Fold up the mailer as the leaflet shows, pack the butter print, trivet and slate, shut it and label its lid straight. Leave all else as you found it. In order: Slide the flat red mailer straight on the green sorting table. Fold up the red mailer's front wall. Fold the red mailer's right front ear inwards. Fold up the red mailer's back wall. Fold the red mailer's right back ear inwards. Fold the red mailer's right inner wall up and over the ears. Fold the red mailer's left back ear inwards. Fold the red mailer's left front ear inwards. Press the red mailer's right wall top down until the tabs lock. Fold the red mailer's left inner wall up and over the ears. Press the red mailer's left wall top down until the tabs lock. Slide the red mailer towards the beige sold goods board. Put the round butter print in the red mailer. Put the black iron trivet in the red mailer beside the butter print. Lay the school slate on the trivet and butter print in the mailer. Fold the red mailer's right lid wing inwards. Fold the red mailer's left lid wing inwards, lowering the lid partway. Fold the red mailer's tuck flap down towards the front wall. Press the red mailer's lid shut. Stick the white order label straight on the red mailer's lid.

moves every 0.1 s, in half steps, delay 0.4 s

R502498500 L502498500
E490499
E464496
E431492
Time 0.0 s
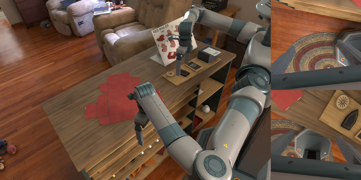C542 R561673485500600500554500584128e596616562 L500686378500600500554500584128e542632306

E402489
E389488
E396489
E423492
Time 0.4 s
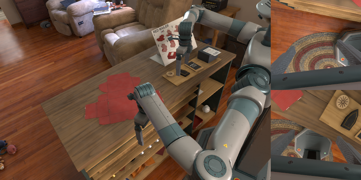C542 R561673485500600500554500584128e596616562 L500686378500600500554500584128e542632306

hold
hold
hold
hold
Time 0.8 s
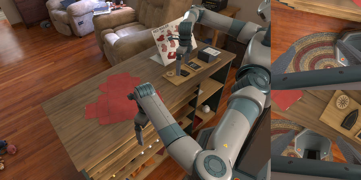C542 R561673485500600500554500584128e596615561 L500686378500600500554500584128e542632306

hold
hold
hold
B500502499
B499506498
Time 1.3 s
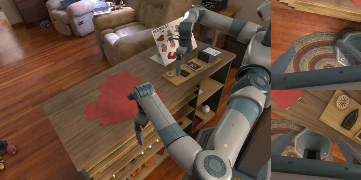C542 R561673485500600500554500584128e596615561 L500686378500600500554500584128e542632306

L503498500 B498513495
B496520492
B495527489
B494534487
R503498500 B494540484
B493545482
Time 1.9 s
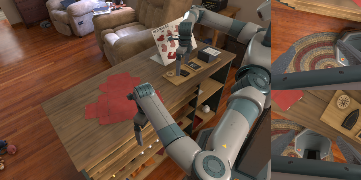C542 R560673484500600500554500584128e596615560 L499686377500600500554500584128e541632304

B492550480
B491555478
B490560476
B490564475
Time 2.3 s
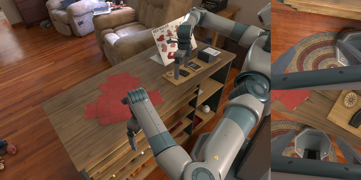C542 R556673473500600500558500581128e595615545 L490686369500600500558500581128e527632293

B490567473
B490569472
B489570472
B489571472
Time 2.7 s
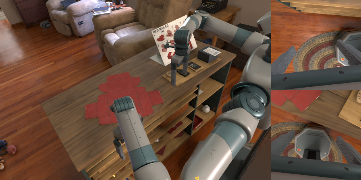C542 R549673458500600500563500577128e593615526 L477686358500600500563500577128e507632279

B489572471
B489572471
B489570472
B489568473
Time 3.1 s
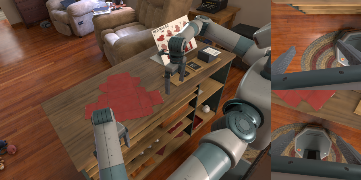C542 R541673442500600500569500573128e590616510 L461687348500600500569500573128e489632269

B490566474
B490563475
B491559476
B491555478
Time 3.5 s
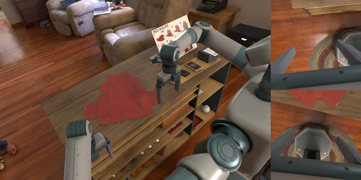C542 R529673423500600500575500567128e584616487 L442687337500600500575500567128e463632256

B492550480
B493544482
B494539485
L504496502 B494533487
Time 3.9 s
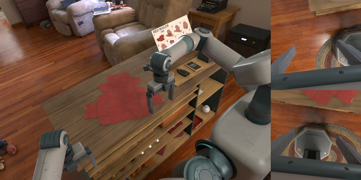C542 R518673408500600500579500561128e578616468 L424687328500600500579500561128e439632246

B495526489
B497519492
B498512496
hold
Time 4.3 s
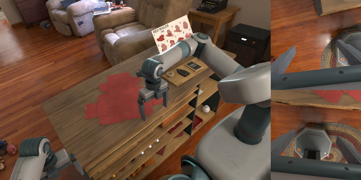C542 R509673398500600500583500556128e572616454 L411686323500600500583500556128e422632240

hold
hold
hold
hold
